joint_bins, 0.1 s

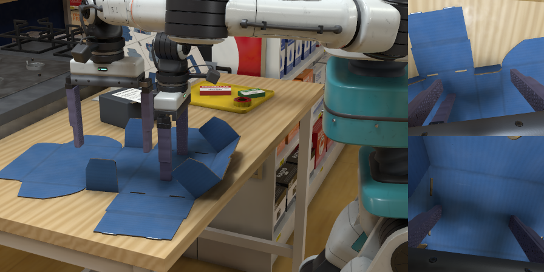R joints 89 1 -106 78 92 -74 77, 445 48 15, 1 0 -100, 0 100 0, 128. L joints 99 34 -102 83 98 -84 -43, 528 192 110, 0 0 -100, 100 0 0, 128. Torso joints 337. Base. Camera 136 1190 533, 19 -91 -36, -98 -21 -1

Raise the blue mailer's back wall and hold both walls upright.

129 128 129 129 129 127 128 255 128 127 126 126 129 130 127 255 126 128 128 128
